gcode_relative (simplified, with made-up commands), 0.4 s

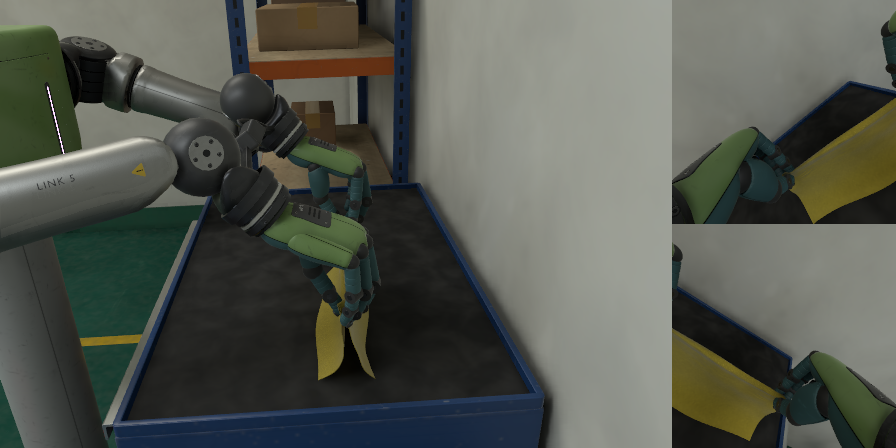R 694 -139 1060, 12 9 -99, 94 31 15, 0, tips 15 39 125, 21 52 126, 4 51 125, -12 47 122, -28 49 109. L 627 60 1061, 16 1 -99, -94 -30 -15, 0, tips 15 -38 125, 21 -50 125, 4 -50 125, -12 -47 122, -28 -49 109. Camera 869 -624 1388, -32 85 -41, 94 34 -3

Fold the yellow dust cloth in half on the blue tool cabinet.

T1 G91 G1 X5.8 Y1.8 Z20.7 A0.5 B-1.2 C0.0 S0.0
T2 G91 G1 X6.0 Y1.4 Z21.3 A0.4 B-0.7 C0.0 S0.0
